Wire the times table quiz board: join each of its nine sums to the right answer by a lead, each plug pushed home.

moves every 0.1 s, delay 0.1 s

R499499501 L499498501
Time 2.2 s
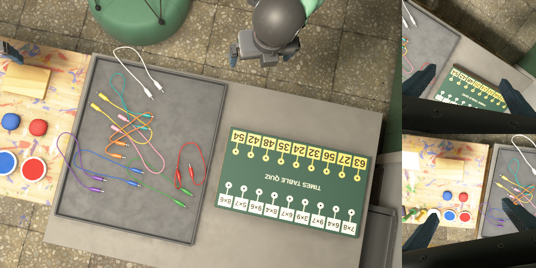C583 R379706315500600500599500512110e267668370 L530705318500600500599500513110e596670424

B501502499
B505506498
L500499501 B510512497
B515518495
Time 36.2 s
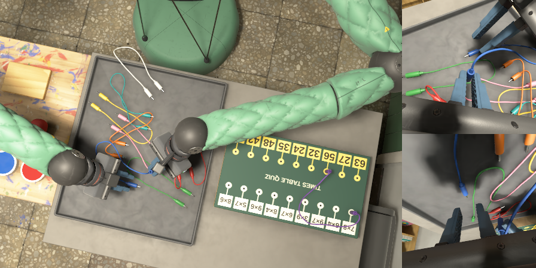C583 R446769247551585483532500595026e325680332 L463765256447577463443500582011e610708318

R501513498501496500500
R501521499
R501524501500499500500
R501522502e510512490
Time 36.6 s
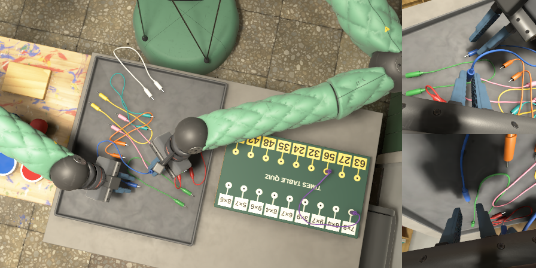C583 R446774246551585486527499596026e326684331 L463765256447577463443500582011e610708319

R500516501e508509492 Le497498498
R501507500e507508493
R500502501e506508494
Re505507495
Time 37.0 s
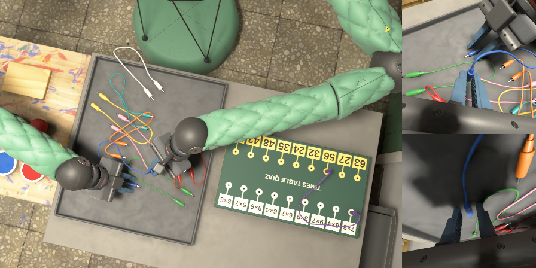C583 R446781246551585486527500596026e327686329 L463765256447576463443500582011e610707318

hold
R501500501500500500474
hold
hold
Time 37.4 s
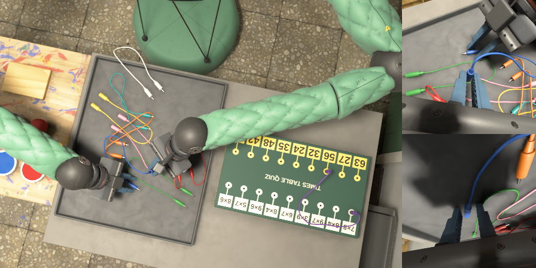C583 R446781246551585486527500596026e327687329 L463765256447577463443500582011e610707318

hold
R501500502
hold
hold
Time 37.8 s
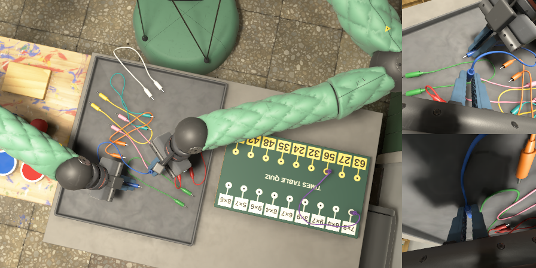C583 R446781246551585486527500596011e327687329 L463765256447577463443500582011e610707318

hold
hold
hold
hold
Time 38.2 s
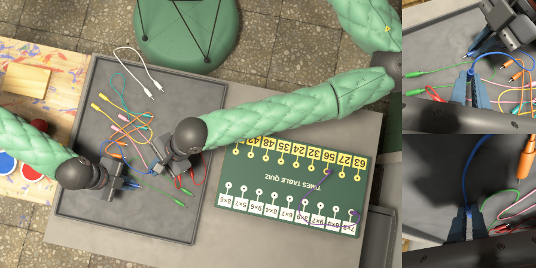C583 R446781246551585486527500596011e327687329 L463765256447577463443500582011e610707318

hold
hold
R501496502 L501495501
R501489501 L502489502
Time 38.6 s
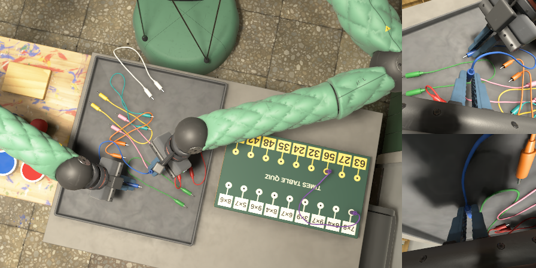C583 R446781246551585486527500596011e327687329 L463765256447577463443500582011e610707318

R501474501 L506475506
R501460501 L514461513
R501448501500497501500 L530448524e528476518
R501441500500492501500 L545443536e543473530
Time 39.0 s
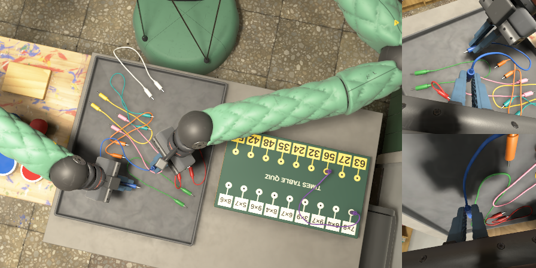C583 R446770246551585486526500596011e326683331 L467753260447576463443501582011e613703320

R501438498500483500500e504495497 L559448542500500501500e554477545
R502439496500475500500e510499491 L566458543500500502500e559485555
R506449494501469500500e521504481 L561475533500500502500e552496554
R513457491501465500500e533504471 L553487522499500502500e542501550
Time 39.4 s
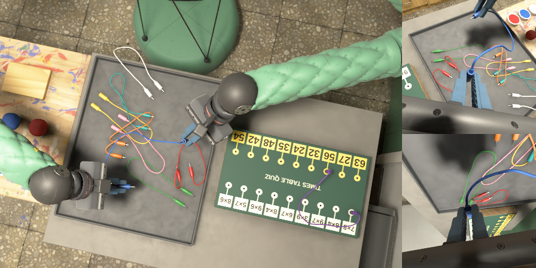C583 R446745245552585500499501600011e326677332 L491734276446575461442500582011e635693339

R526475487501464500500e549507460 L541497511499500502500
R540488483501465500500 L533499505499499502500
R551496481500466500500 L529499503499499502500
R556498481500466500500 L528499503498500502500
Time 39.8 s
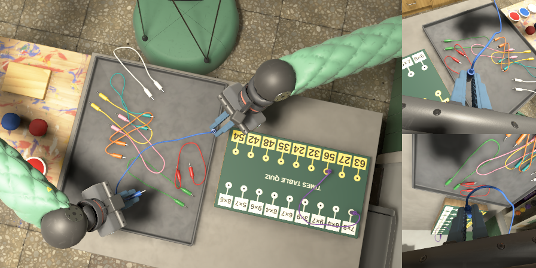C583 R459736239546585527450499587011e343678319 L507732281444573460442500581011e650693357

R557499483499467500500e589516458 L526498504498500502500
R556499484499468500500e593518464 L525498504499499502500
R556499484497468502500 L524497502499499502500
R554499484493469503500 L524498500498500502500
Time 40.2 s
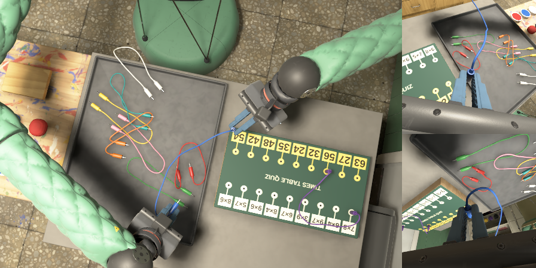C583 R483735231528585545416499554011e377683302 L519732282442570458441500581011e657695370

R556498485488468504500 L524499499498500502500
R559496487482466504500 L525498498498499502500
R564495489477464503500 L526498496499499502500
R563495492475465501500 L526498494498500502500
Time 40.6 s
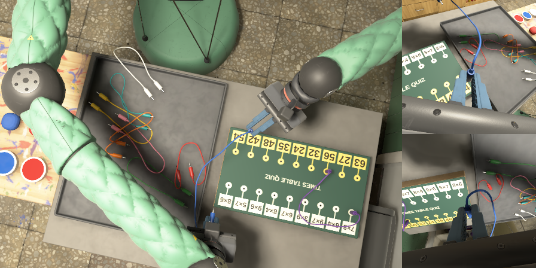C583 R507735225504593536400501509011e412680297 L530732281441567456440500580011e662696380

R563495494475465497500 L524498491498500502500
R562495497476465494500 L523498489498499502500
R563496500477464491500 L523499487499499502500
R562496503478465488500 L524499487498499502500
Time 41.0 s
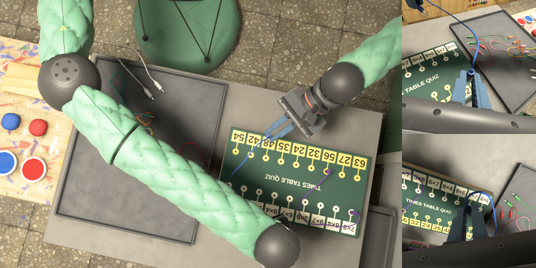C583 R534734223499600504409500459011e432674299 L541732277439564454440500580011e665697388

R563495505480465485500e517508502 L525498486498499502500e504500508
R563495507482465482500 L524498486498499502500
R561495508484465480500 L524498486498500502500
R560496509487465479500 L524499486498500502500
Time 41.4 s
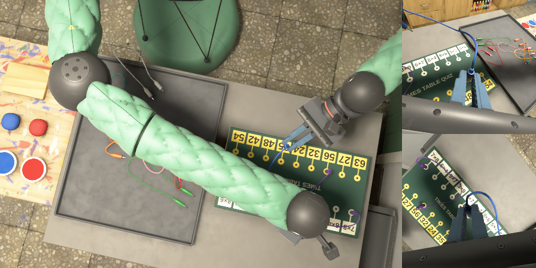C583 R561732226524596483441501420011e437675300 L552732271437561452439500579011e667697393

R559499508490464477500 L524500486498499502500
R557502507493465476500 L524502487498499502500
R551511506495469475500 L522512488499499502500
R541523505497476475500 L517525491499500502500
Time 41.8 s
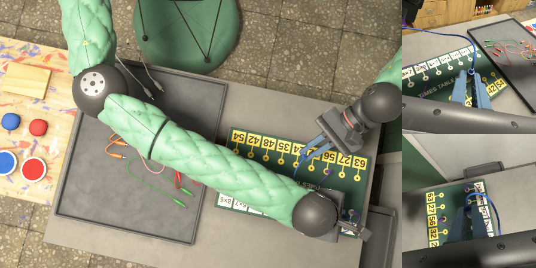C583 R585733229558581494488501401011e443691299 L562733265436558450439500579011e668698397

R527538503499484476500 L511538494498500502500
R511548501500492479500 L505547497498499502500
R501550501500497484500 L501548500e497512492
R497544501500500490500 L499544501e497511491
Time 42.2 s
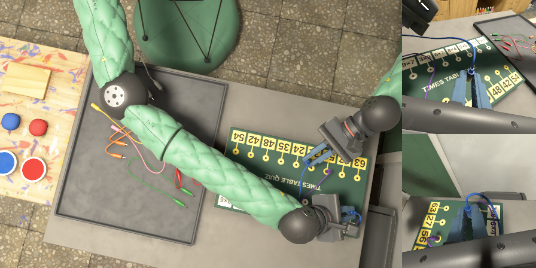C583 R595750230580559507509501400011e449717302 L567751262434555449438500579011e668702398

R498532502500501495500 L499532502499500500500e497509491
R499518502 L500518502
R499507501 L499507502
hold
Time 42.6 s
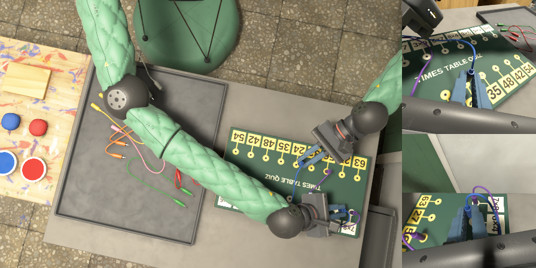C583 R595762230584554507508500400011e448731304 L567763262434554448438500579011e667705397

L498499501
hold
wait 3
L498497501
L497497501
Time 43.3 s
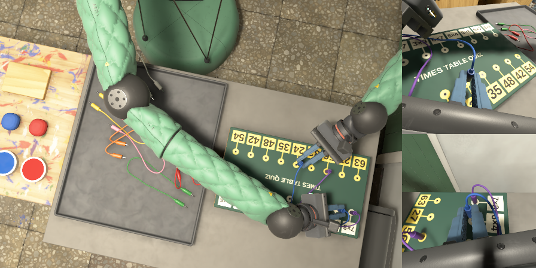C583 R595763230584554507508501400011e448731305 L567764262434554448438500579011e667705396

hold
hold
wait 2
R499498502499500500500
R498498502499500499500 L499500501
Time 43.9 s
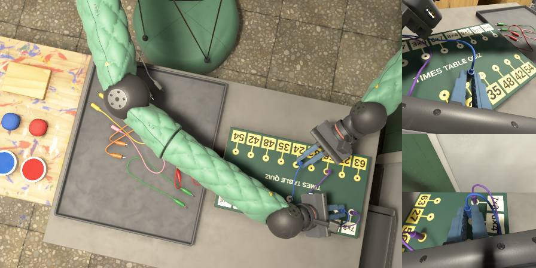C583 R595763230584554507508501400011e448731305 L566763262434554448438500579011e667705396

R497498502 L499501501
R497499502 L498503500
R498500502 L498503500
R498502501 L499504501
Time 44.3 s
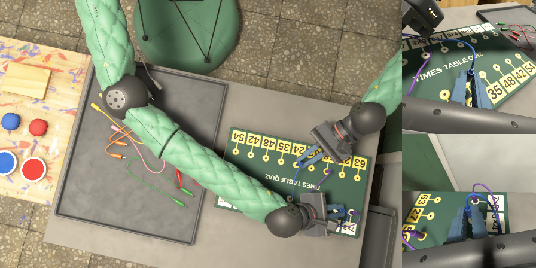C583 R594763230584553507508500400011e447732305 L566764262434554448438500579011e667705396

R499503501 L499504501
R499503501 L498504501
R499503501 L498504501
R498504501 L499504502
